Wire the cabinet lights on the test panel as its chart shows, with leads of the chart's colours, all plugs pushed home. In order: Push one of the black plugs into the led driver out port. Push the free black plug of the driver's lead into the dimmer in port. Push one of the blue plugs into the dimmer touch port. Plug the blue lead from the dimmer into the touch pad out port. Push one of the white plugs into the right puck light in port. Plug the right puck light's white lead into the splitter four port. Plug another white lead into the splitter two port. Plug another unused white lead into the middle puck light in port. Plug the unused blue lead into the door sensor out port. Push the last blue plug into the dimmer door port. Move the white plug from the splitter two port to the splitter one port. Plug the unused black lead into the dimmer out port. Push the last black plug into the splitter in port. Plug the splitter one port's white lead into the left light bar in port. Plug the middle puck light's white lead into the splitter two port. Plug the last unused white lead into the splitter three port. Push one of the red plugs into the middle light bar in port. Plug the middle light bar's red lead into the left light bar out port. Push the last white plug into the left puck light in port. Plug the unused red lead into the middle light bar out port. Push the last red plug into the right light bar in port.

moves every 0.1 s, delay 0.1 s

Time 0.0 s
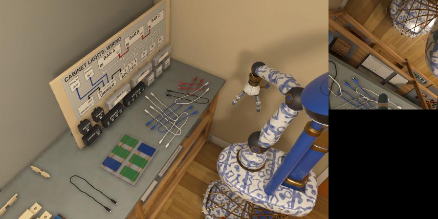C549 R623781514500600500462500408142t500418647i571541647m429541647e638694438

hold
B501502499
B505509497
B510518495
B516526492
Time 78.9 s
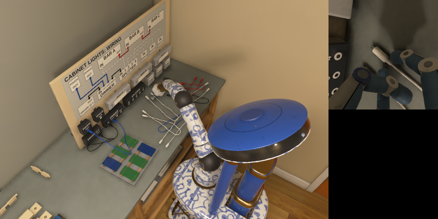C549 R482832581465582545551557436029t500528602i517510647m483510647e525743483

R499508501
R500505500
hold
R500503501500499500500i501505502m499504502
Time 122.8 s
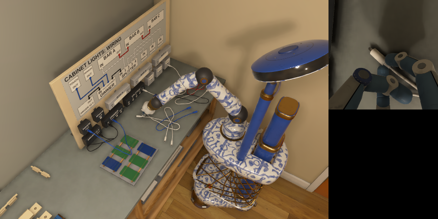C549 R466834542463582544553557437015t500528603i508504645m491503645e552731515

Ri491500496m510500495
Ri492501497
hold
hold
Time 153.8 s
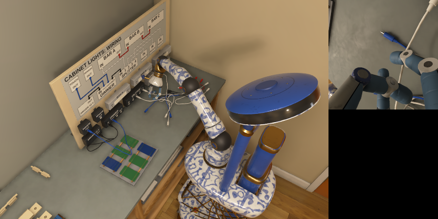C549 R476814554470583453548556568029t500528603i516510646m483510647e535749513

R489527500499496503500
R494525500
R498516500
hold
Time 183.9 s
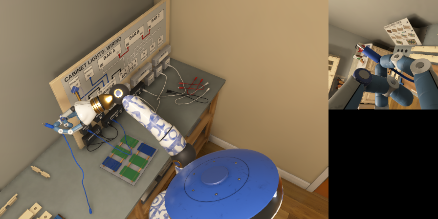C549 R405683396411526462524597510012t500528600i507500642m493500642e518709381

R510547532499504490500
R510545533499506487500
R511544534499507485500
R510544534498508484500
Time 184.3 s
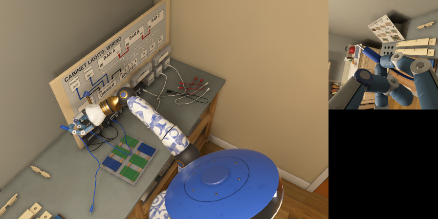C549 R410706411414540468541591505012t500528600i507500642m493500642e521709380

R510544535498510484500
R510543535499511483500
R510543536500513483500
R510543536500514483500
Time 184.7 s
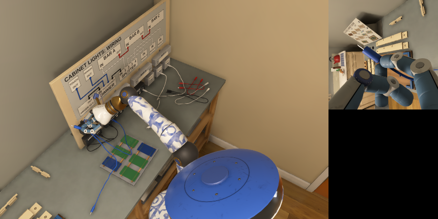C549 R414725427421559480561579494012t500528600i507500642m493500642e519709383

R509542535500514484500
R508541536500514485500
R508542536501515486500t500500502
R508543536502516486500
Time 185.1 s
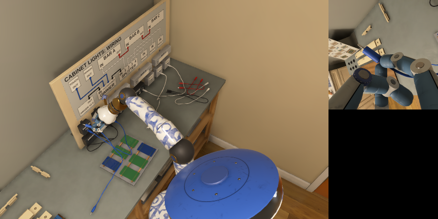C549 R419744442433574495574565479012t500528601i507500642m493500642e516710386

R507542536503516487500t500500499
R505543537503517488500
R504543538503516490500
R503543538504515491500
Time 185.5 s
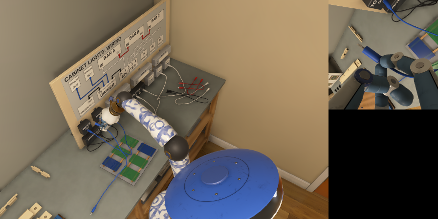C549 R422763458448585511577552464012t500528600i507500642m493500642e510711391

R502543539504514492500
R501542538504513493500
R498543538504510495500
R495542538503507497500
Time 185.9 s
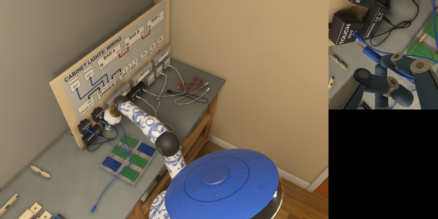C549 R423781475460589523575546452012t500528600i507500642m493500642e501715399

R492538535
R489532530
R486525524
R485518518
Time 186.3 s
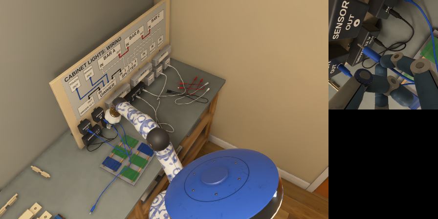C549 R419795488462589525574546451012t500528600i507500642m493500642e492723409

R490510509
hold
hold
R500499500
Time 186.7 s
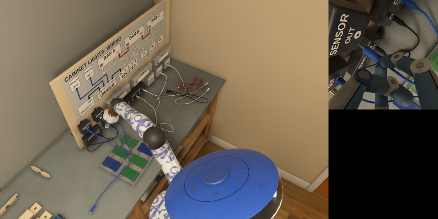C549 R417798491462589525574546451012t500528600i507500642m493500642e490725411

hold
R500499501
R499499504497500496500
R499500508495500492500
R497501508495500491500
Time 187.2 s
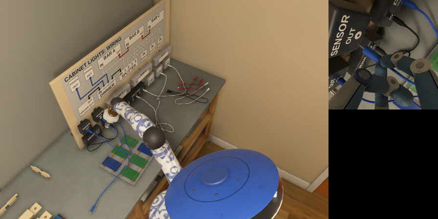C549 R417798492465591523575542450012t500528600i507500642m493500642e487728414

R498500506496501494500
R497499504498500497500
R497500504
R496500503
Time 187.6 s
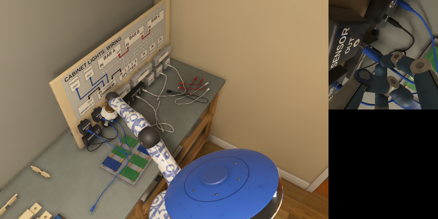C549 R416798494472594519578534448012t500528600i507500642m493500642e483733418

R495500503
hold
hold
R498500501
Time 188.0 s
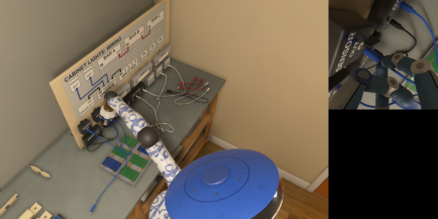C549 R415798495472594519578534448012t500528600i506502642m493502642e482735419

hold
hold
R496500503
R493499505
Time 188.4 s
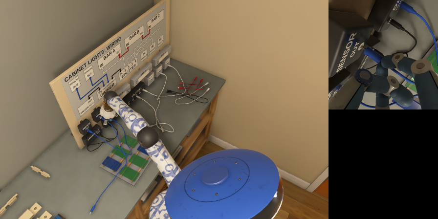C549 R414798495472594519578534448013t500528600i506502642m493502642e481735419

R490498506
R489498507
R488499508
R488499508
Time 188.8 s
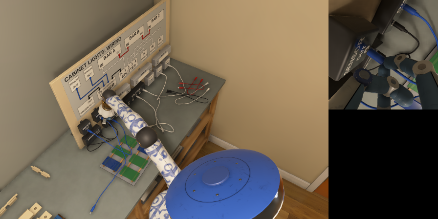C549 R412797497473594518579533448017t500528600i507508644m492508644e479740422

hold
R494500503
hold
hold
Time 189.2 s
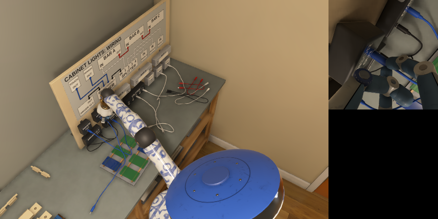C549 R410797498473594518579533448019t500528600i507509644m492510644e478742423

Rt500499500i500499498m498501499
Ri508504499m492504499
Rm492504499
Rt500500501i508503499m492503499
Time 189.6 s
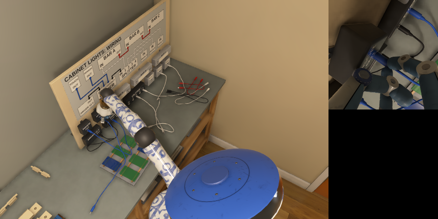C549 R409797499472594519578533448026t500527600i511512643m487513643e478742424

Ri508503501m494501501
Rt500501501i504499502m498498502
Rt500501502i501497503m500496503
Ri499496503
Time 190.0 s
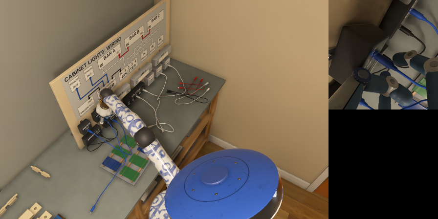C549 R409797499472594519578534448032t500528601i518513645m482513645e478742424

Rm502497502
Rm501498501
hold
hold
R506488493
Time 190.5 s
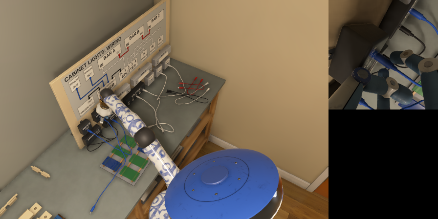C549 R409797499472594519578534448029t500529602i517510647m483510647e478742424

R513476483
R517470468500498499500
R515474458499495498500
R511481452498489498500
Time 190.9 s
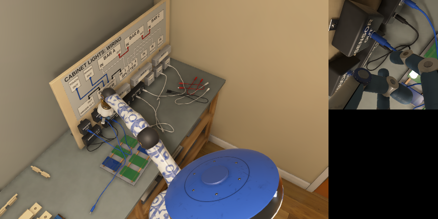C549 R414786487472594518580533450029t500529602i517510647m483510647e484729413

R508489450497483497500
R505496448496476496500
R502501445495470496500
R501504444494467498500
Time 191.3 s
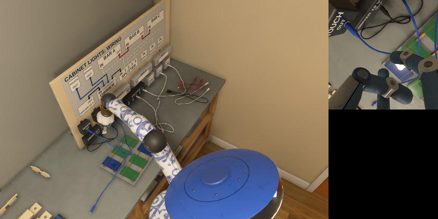C549 R417784467472596507592529473029t500529603i517510647m483510647e490722405

R500507444494466500500
R498511446494465502500
R497513446494464504500
R497515447493464506500
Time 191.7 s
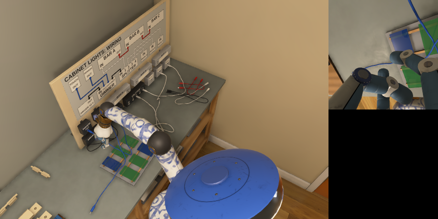C549 R416788441473595484592531523029t500529602i517510647m483510647e496718400

R497517448493466507500
R496521448494467509500
R496523447494468511500
R496525449494471511500
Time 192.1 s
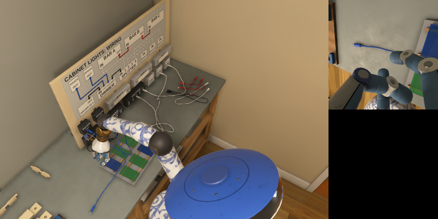C549 R414797418474589464567544560029t500529603i517510647m483510647e497717399

R495527452494474511500e495504508
R494529455495479510500
R495531458496484508500
R496533462497491505500
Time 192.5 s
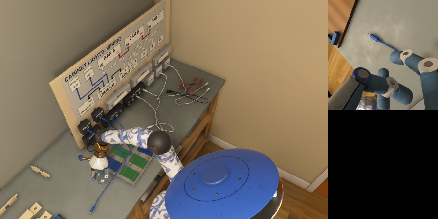C549 R412809398476583450538555574029t500529602i517510647m483510647e494719401

R496534469498496503500
R497531480
R498527489
R500516495
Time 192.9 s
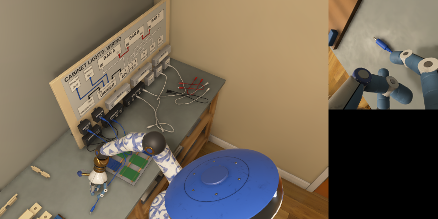C549 R410822388476582448534558574029t500529603i517510647m483510647e488722403

R500506498
hold
hold
R497506495500498500500
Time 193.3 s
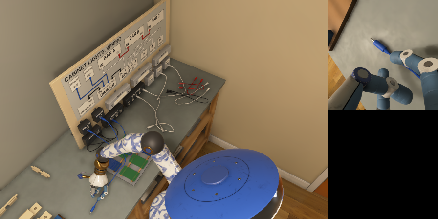C549 R410824388476582448534558574029t500529602i517510647m483510647e488722404

R495512489500497500500
R494515489
R496514491500499500500
R497512494
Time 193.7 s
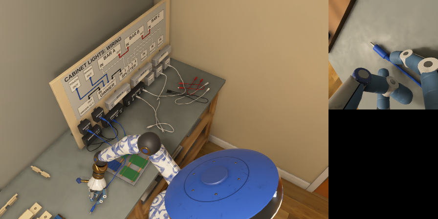C549 R408829384478582447532558575029t500529602i517510647m483510647e483725405

R498511496
R499509498
R500507499
R501504500
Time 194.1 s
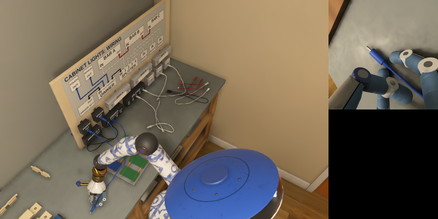C549 R408833383478582447532558575028t500529603i516509646m483509646e482727406

hold
Ri501504502m499504501
Ri501506502m499506502
Ri490499501m510499501
Ri483493491m516494493
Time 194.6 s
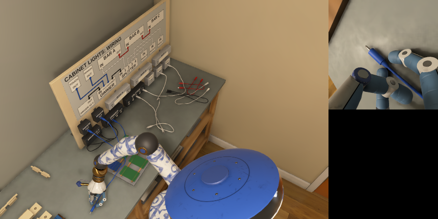C549 R408833383477582447532558575026t500529602i516508646m485508647e482727406

hold
Ri488495491m510495493
R500500500i491499495m507499497
Rm506501498
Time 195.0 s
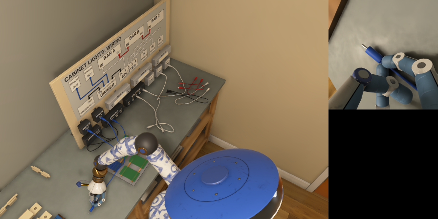C549 R408834383478582447532558575013t500529603i507502642m493502643e481727406

hold
Rt500500498
Rt500499498i491498495m505501498
hold
hold
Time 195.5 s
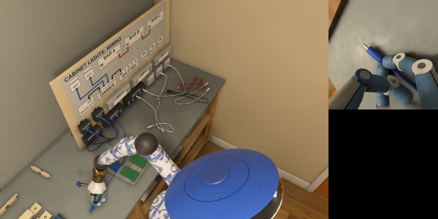C549 R408834383478582447532558575013t500528601i507503643m493503643e481727406

hold
Ri490495494m510496495
Rt500501501i485492489m516492489
Rt500501502
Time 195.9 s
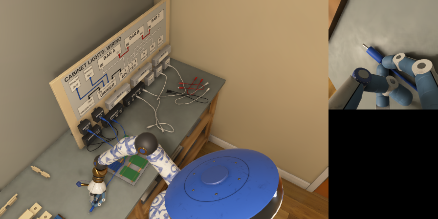C549 R408834383478582447532558575012t500528601i507502642m493502643e481727406

Ri485495489m515496490
Ri484498490m514499492
Rt500500498m514500492
Rt500499498
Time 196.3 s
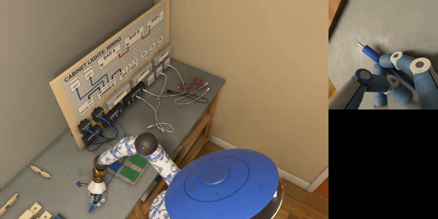C549 R408834383478582447532558575013t500528603i507499641m493498642e481727406

hold
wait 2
R502485503
R505470508
R511462518501501499500
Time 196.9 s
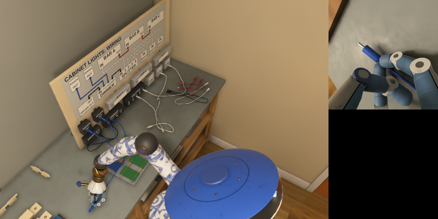C549 R408830384477582447532558575012t500528600i507499641m493498642e485725404

R517463527501503498500
R521468535502508496500
R523475539503512494500
R523482542504517492500
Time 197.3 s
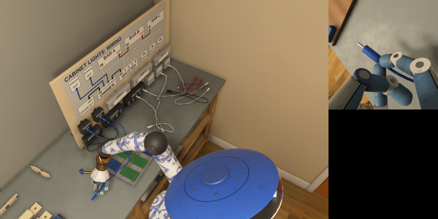C549 R416815396476584451540554574012t500527601i507499641m493498642e495718400

R524487544505521491500
R524490545505524492500
R523492546505525492500
R522495546505526493500
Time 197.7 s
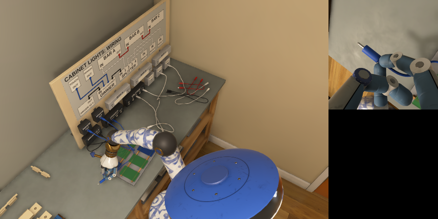C549 R426810415472589465567544559012t500528600i507499641m493498642e503714396

R521497546505527494500
R521499546505527495500
R520500546505527497500
R519501547505527498500
